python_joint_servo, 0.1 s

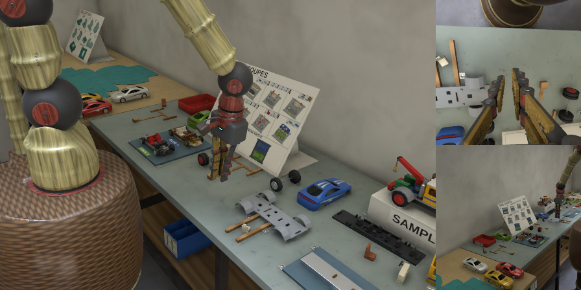R joints 30 -5 44 107 12 40 -44, 391 -165 99, -1 16 -99, -7 98 16, 13. Torso joints 192. Base. Camera -147 -896 647, 52 72 -46, 81 -58 1
arm.servo_j([0.526, -0.093, 0.775, 1.868, 0.213, 0.695, -0.771])
arm.gripper.move(0.013)
torso.move(0.192)
base.move(0.000, 0.000, 0.000)

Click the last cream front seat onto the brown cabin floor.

arm.servo_j([0.637, -0.081, 0.767, 1.862, 0.231, 0.672, -0.593])
arm.gripper.move(0.012)
